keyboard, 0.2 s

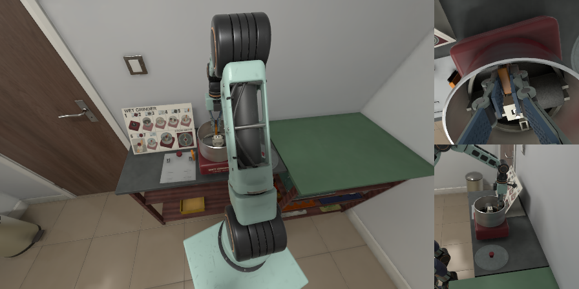R -6 517 588, 0 100 -7, 99 1 13, 11. Base. Camera 713, 0 74 67, 100 0 0

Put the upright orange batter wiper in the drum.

> a1 f1 w1 x11
